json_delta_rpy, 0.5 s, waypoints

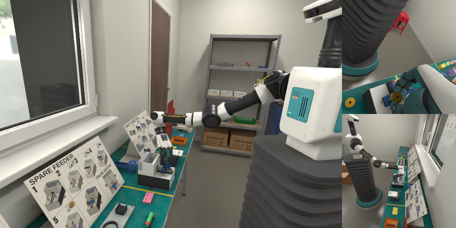R 448 -419 889, 0 0 -100, -26 97 0, 17, tips 14 31 124, 23 63 125, 5 62 125, -10 43 56, -22 42 51. Base. Camera 623 529 1424, -19 -94 -27, -98 18 4

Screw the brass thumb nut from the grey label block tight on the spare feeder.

{"arm": {"position": {"x": -0.3, "y": 0.3, "z": -4.1}, "rotation": {"roll": -0.4, "pitch": 0.1, "yaw": -0.1}, "grip": 0.02, "thumb": {"thumb_x": 1.8, "thumb_y": 16.8, "thumb_z": -5.3}, "index": {"index_x": -1.0, "index_y": -8.9, "index_z": -2.5}, "middle": {"middle_x": 0.4, "middle_y": -8.7, "middle_z": -3.7}, "ring": {"ring_x": -0.4, "ring_y": -0.5, "ring_z": 0.5}, "little": {"little_x": 0.5, "little_y": -0.4, "little_z": 0.4}}, "base": {"forward": 0.0, "left": -0.1, "turn_left": 0.0}}
